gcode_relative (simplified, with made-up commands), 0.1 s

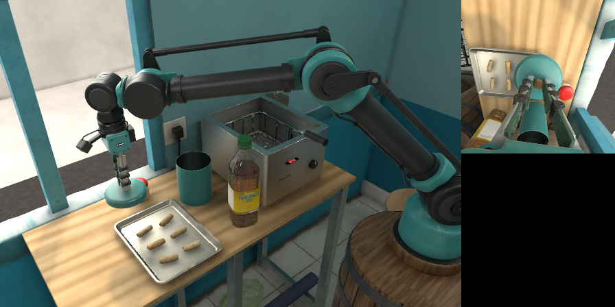R 773 561 164, 0 -1 -100, 99 -12 0, 19. Camera -51 856 780, 66 -52 -54, -63 -78 0

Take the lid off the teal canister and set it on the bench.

G91 G1 X-0.2 Y21.4 Z-12.2 A0.0 B0.0 C0.0 S1.5
